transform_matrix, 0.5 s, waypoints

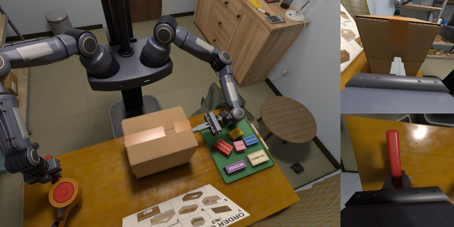R 527 -443 90, 2 1 -100, -18 98 0, 22. L 524 200 131, -4 -98 -21, -100 4 0, 0. Base. Camera 838 -96 918, -47 23 -85, 34 94 7
right matrix: -0.983 -0.181 0.016 0.527 -0.181 0.983 0.006 -0.443 -0.017 0.003 -1.000 0.090; gripper: 0.022
left matrix: -0.009 -0.999 -0.036 0.524 -0.205 0.037 -0.978 0.200 0.979 -0.001 -0.205 0.131; gripper: 0.000
base: 0.000 0.000 0.000

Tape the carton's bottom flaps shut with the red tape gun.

right matrix: -0.982 -0.149 0.114 0.549 -0.142 0.988 0.067 -0.422 -0.122 0.050 -0.991 0.106; gripper: 0.000
left matrix: -0.008 -0.999 -0.036 0.525 -0.205 0.037 -0.978 0.199 0.979 0.000 -0.205 0.131
